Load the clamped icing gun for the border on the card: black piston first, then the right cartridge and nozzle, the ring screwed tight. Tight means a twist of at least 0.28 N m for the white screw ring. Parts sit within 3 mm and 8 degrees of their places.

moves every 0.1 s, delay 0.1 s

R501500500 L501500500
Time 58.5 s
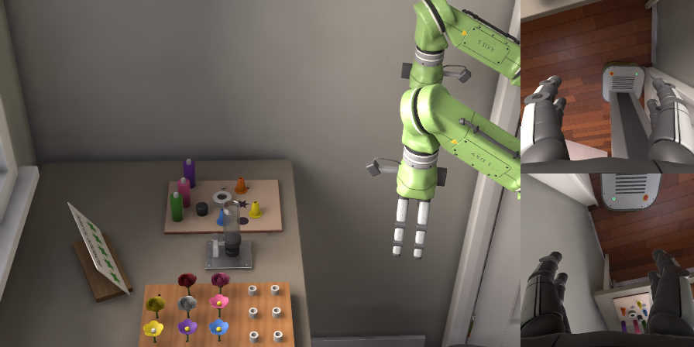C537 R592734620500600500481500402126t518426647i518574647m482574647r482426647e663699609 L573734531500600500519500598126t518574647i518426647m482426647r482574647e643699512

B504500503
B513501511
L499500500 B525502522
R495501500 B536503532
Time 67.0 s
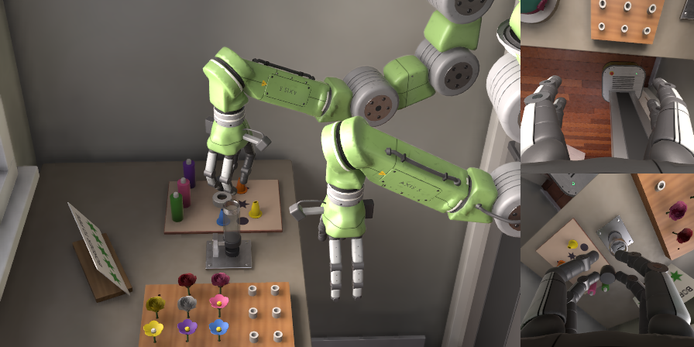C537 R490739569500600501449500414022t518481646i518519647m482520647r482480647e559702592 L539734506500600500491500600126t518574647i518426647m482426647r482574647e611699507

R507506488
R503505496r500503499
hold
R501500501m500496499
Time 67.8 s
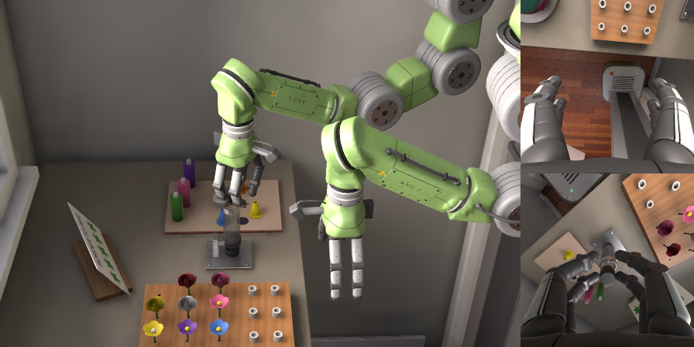C537 R494741562500600500449500414022t518481646i518519647m482520647r482480647e560704590 L539734506500600500491500600126t518574647i518426647m482426647r482574647e611699507

hold
R501502500m500496498
R501505499
R501506499
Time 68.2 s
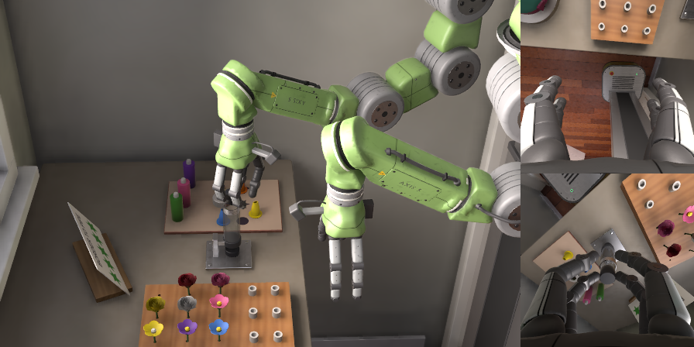C537 R494742562500600500449500414022t518481646i518519647m482519646r482480647e560705590 L539734506500600500491500600126t518574647i518426647m482426647r482574647e611699507

R501506500m500496499r500505498e501501501
R501505500e501500501
R501505500e501501501
R501506501m500495499e501502501
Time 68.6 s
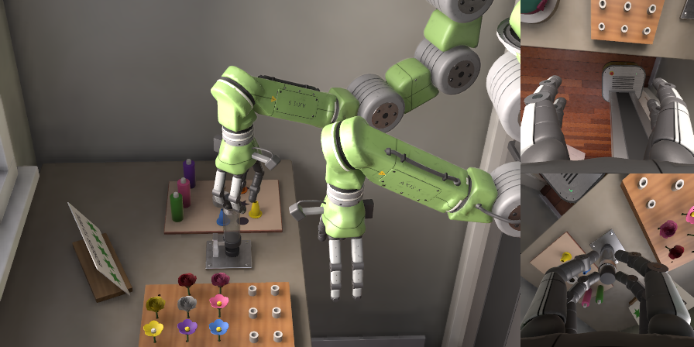C537 R494745562501600500449500414022t518481646i518519647m482520646r482481647e561706590 L539735506500600500491500600126t518574647i518426647m482426647r482574647e611699507

R501507501e501502501
Re501501501
R501501500
R501500500
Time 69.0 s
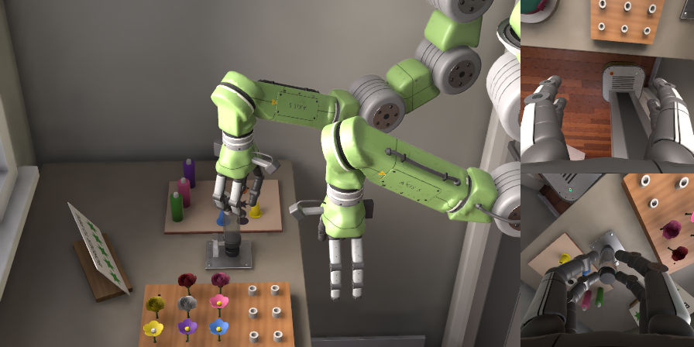C537 R494747562501600500449500414022t518481646i518519647m482520647r482481647e561706590 L539735506500600500491500600126t518574647i518426647m482426647r482574647e611699507

hold
hold
Rt500497500i500503500m500498499r500502499
R501499501500499500500t500492500i500508500m500504499r500496499
Rm500505500r500494499
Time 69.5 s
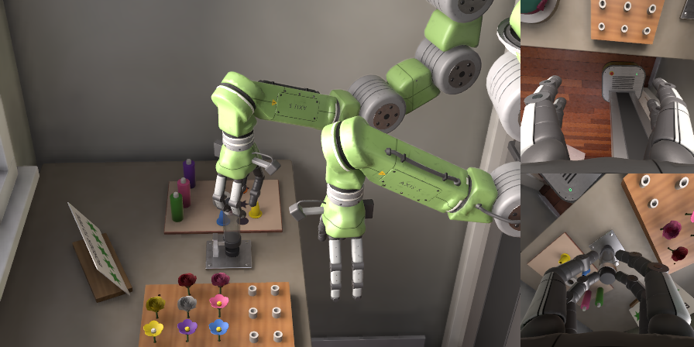C537 R494747562500600500449500414025t518479646i518520647m482520646r482480646e562706590 L539734506500600500491500600126t518574647i518426647m482426647r482574647e611699507

R501499500500499500500m500506500r500494499
R500494500500501501500r500495501
R499489502500504501500
R491488509500506500500r500499501
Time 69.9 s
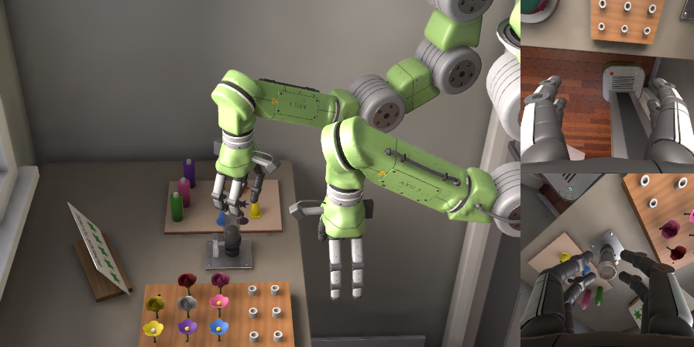C537 R493746562500600500448500414038t518473646i518527647m482526646r482474646e561706590 L539735506500600500491500600126t518574647i518426647m482426647r482574647e611699507

R482490516500508500500
R474498523500510500500
R469507527500510500500
R467511528500510500500
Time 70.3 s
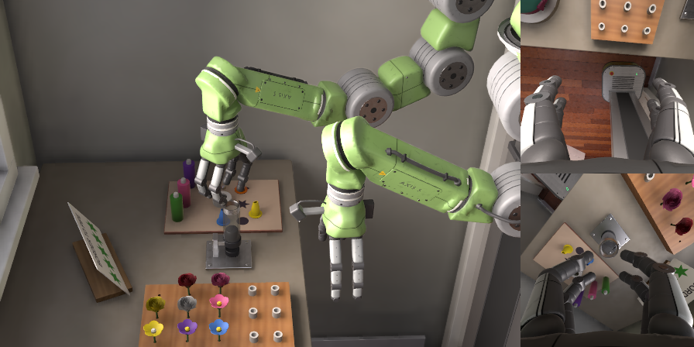C537 R484744569500600500438501422038t518473646i518527647m482526646r482473647e556703591 L539734506500600500491500600126t518574647i518426647m482426647r482574647e611699507

R467512528500510501500
R468512528500509501500
R469513527500509501500
R472516524500510501500
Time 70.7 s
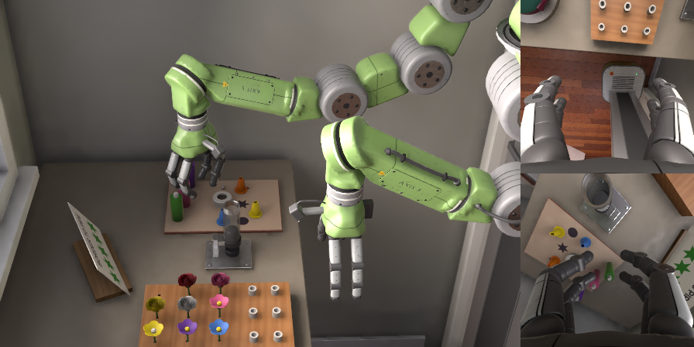C537 R469749581501600500427501432038t518473646i518527647m482526646r482473647e544702595 L539734506500600500491500600126t518574647i518426647m482426647r482574647e611699507

R477520520500510501500
R486520513500509502500
R495517505500508502500
R500511501500505501500
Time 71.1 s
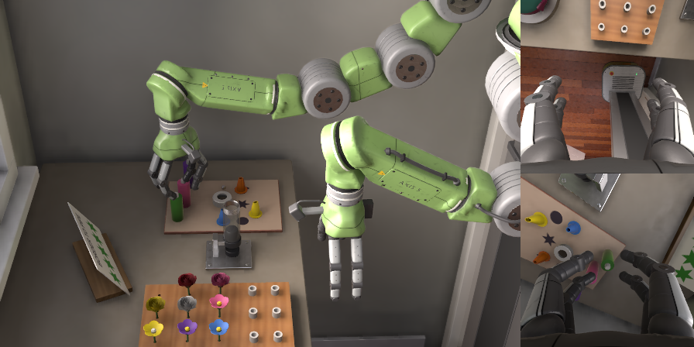C537 R460758589501600500418501443038t518473646i518527647m482526646r482473647e536701598 L538735506500600500491500600126t518574647i518426647m482426647r482574647e611699507

R501504500
hold
hold
hold
R501505500
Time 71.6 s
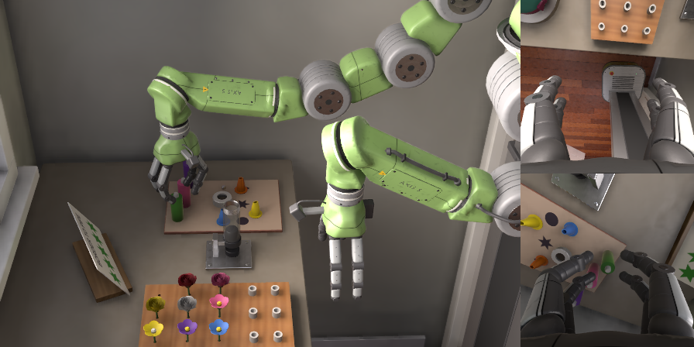C537 R460760589500600500416500445038t518473646i518527647m482526646r482473647e537702598 L539734506500600500491500600126t518574647i518426647m482426647r482574647e611699507

R501511499
R501516500
R501517500
R502512500
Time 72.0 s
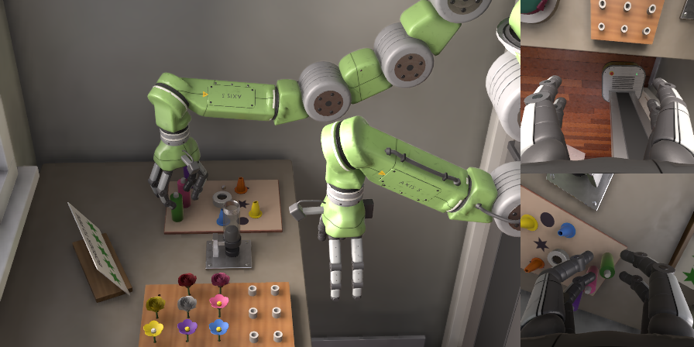C537 R460765589500600500416500445038t518473646i518527647m482526646r482473647e537703598 L539734506500600500491500600126t518574647i518426647m482426647r482574647e611699507

R501504500
R501501500
hold
hold
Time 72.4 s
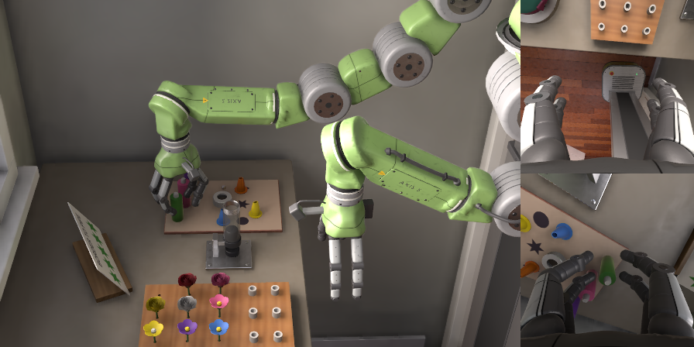C537 R460768589500600500416500445038t518473646i518527647m482526646r482473647e537704598 L539734506500600500491500600126t518574647i518426647m482426647r482574647e611699507

hold
Rt500505500i500495500m500496500r500505500
hold
Rt500505500i500495500m500496500r500505500
Rt500504500i500495500m500496500r500505500
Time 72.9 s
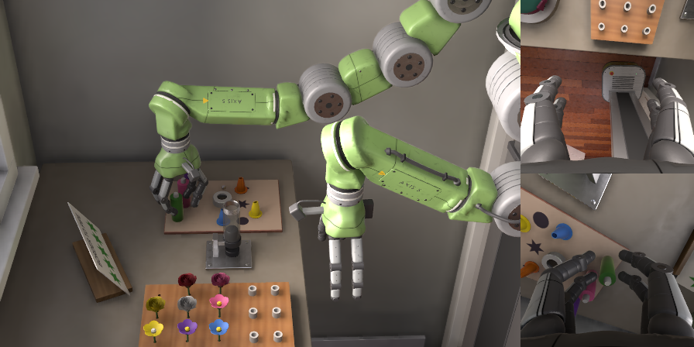C537 R460768589500600500416500445031t518477646i518524647m482524646r482476647e537704598 L539734506500600500491500600126t518574647i518426647m482426647r482574647e611699507

Rt500501500i500498500m500499500r500502500
Rt500505498i500492497m500493498r500508497
Rt500510496i500485494m500485495r500515494
Rt500515495i500478491m500478492r500522491
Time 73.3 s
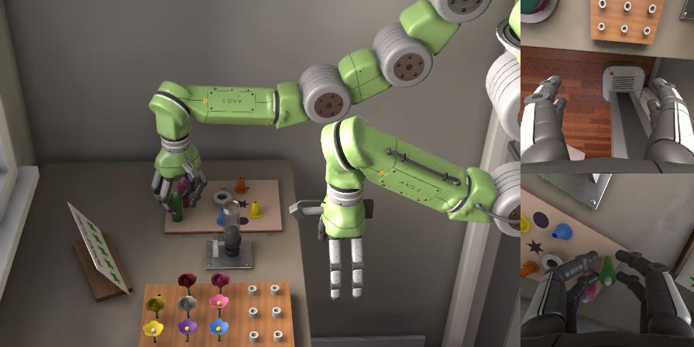C537 R460768589500600500416500445022t518481646i518519646m482521646r482480646e537704598 L539734506500600500491500600126t518574647i518426647m482426647r482574647e611699507

R501498500t500511496i500484493m500478491
R501497500t500491504i500513505m500500501r500499501
R501492500m500500501
R502483500m500499501r500499501
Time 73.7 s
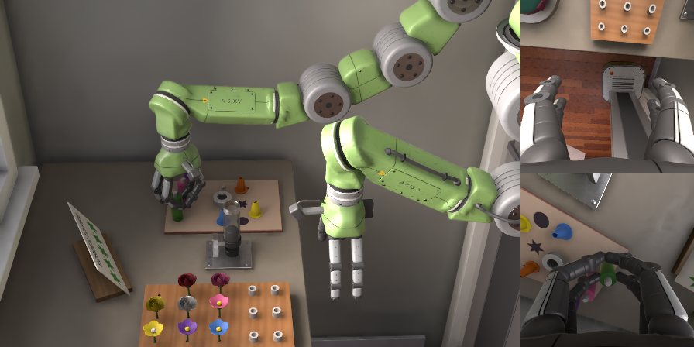C537 R460768589500600500416500445000t518490643i518505641m482520646r482481646e537704598 L539734506500600500491500600126t518574647i518426647m482426647r482574647e611699507

R505473498
R510463493
R517460485m500497500r500502500
R524462478
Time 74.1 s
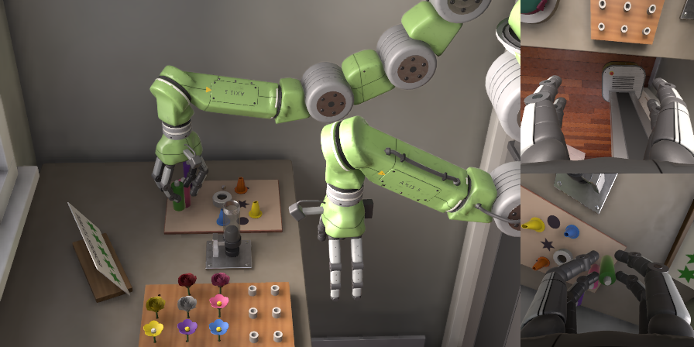C537 R462757587500600500416500445022t518481647i518519646m482520647r482479647e538703597 L539735506500600500491500600126t518574647i518426647m482426647r482574647e611699507

R529465474
R532467472m500497499r500503499
R533469471
R533470471r500504499
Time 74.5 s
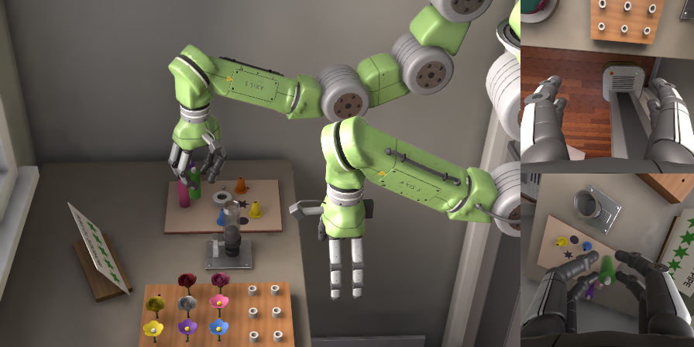C537 R474741577499600500416499445022t518481647i518519646m482520648r482479647e546702593 L539734506500600500491500600126t518574647i518426647m482426647r482574647e611699507

R532472471
R531475472m500497498r500504499
R526487478
R517503487r500504498
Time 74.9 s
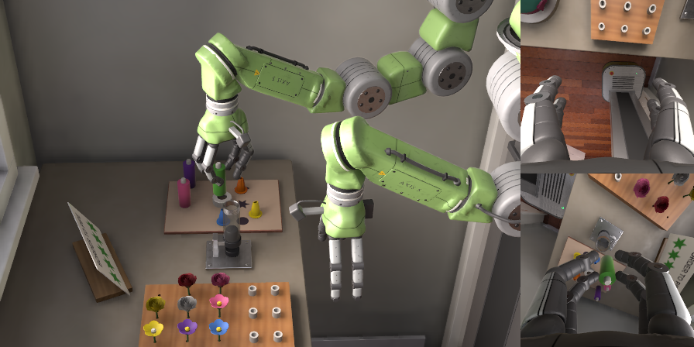C537 R487729564499600500416499445022t518481647i518519646m482520647r482480647e555695589 L539735506500600500491500600126t518574647i518426647m482426647r482574647e611699507

R508510494
R503508498r500504498
R501503500m500496499r500504499
hold
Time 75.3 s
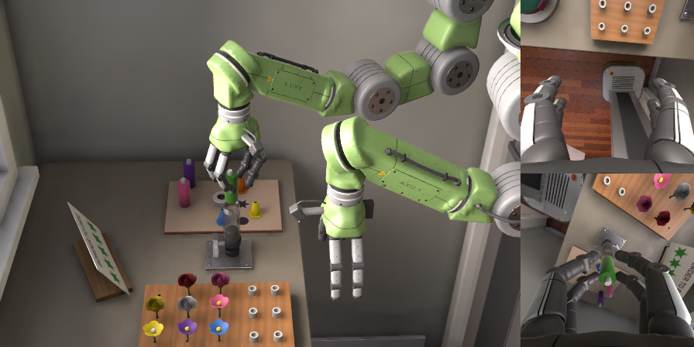C537 R492731560500600500416500445022t518481647i518519646m482520646r482480646e558696589 L539735506500600500491500600126t518574647i518426647m482426647r482574647e611699507

Rr500505499
hold
Rm500495499
hold
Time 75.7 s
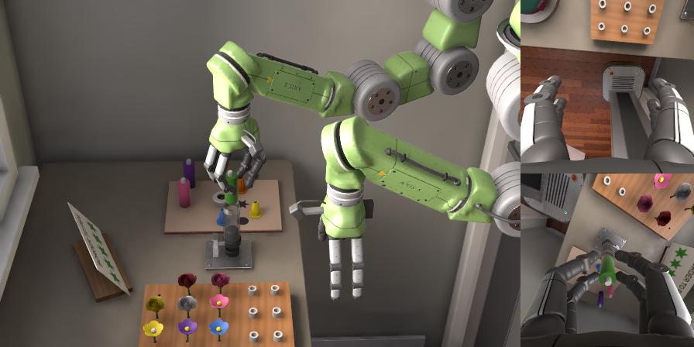C537 R492732560500600500416500445022t518481647i518519646m482520647r482480647e558697589 L539734506500600500491500600126t518574647i518426647m482426647r482574647e611699507

R500502501
R500505501
R500506501
R501505501r500505499e500502501
